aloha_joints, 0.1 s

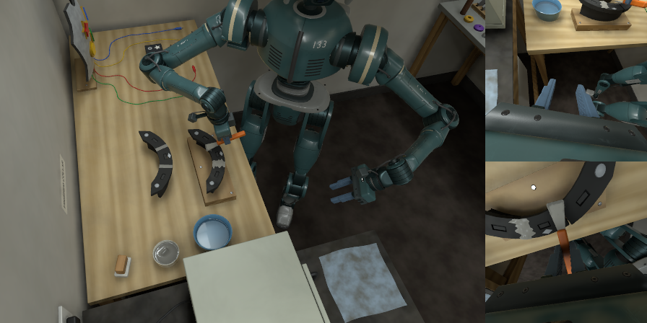R joints 50 49 -57 126 -98 98 129, 324 -155 128, -15 18 -97, -86 -51 4, 15. L joints 12 64 -19 111 -80 66 -56, 411 241 126, 18 -69 -70, -97 -24 -1, 40. Torso joints 476. Base. Camera 1091 90 1139, -56 -13 -82, -31 95 6
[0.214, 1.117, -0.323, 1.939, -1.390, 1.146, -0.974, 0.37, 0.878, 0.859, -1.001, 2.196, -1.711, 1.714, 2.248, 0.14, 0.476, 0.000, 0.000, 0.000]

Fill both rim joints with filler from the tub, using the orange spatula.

[0.215, 1.117, -0.324, 1.939, -1.391, 1.146, -0.974, 0.37, 0.868, 0.846, -1.010, 2.223, -1.718, 1.708, 2.289, 0.00, 0.476, 0.000, 0.000, 0.000]
